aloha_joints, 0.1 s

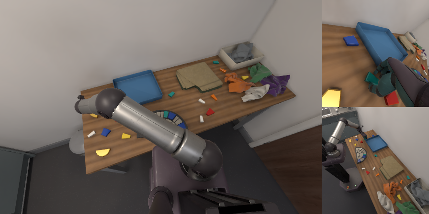R joints -60 73 1 57 139 -67 -55, 455 461 24, 0 0 -100, 73 -69 0, 20, tips 15 22 124, 15 71 126, 6 43 74, -10 40 66, -22 39 59. Torso joints 755. Base. Camera 8 152 803, 49 -4 -87, -7 -100 0
[-1.039, 1.269, 0.022, 0.987, 2.429, -1.167, -0.952, 0.21, 0.015, 0.022, 0.124, 0.015, 0.071, 0.126, 0.006, 0.043, 0.074, -0.010, 0.040, 0.066, -0.022, 0.039, 0.059, 0.755, 0.000, 0.000, 0.000]

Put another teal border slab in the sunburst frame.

[-1.038, 1.285, 0.023, 0.979, 2.425, -1.160, -0.946, 0.13, 0.015, 0.027, 0.124, 0.015, 0.065, 0.126, 0.007, 0.043, 0.074, -0.010, 0.040, 0.066, -0.021, 0.039, 0.059, 0.755, 0.000, 0.000, 0.000]
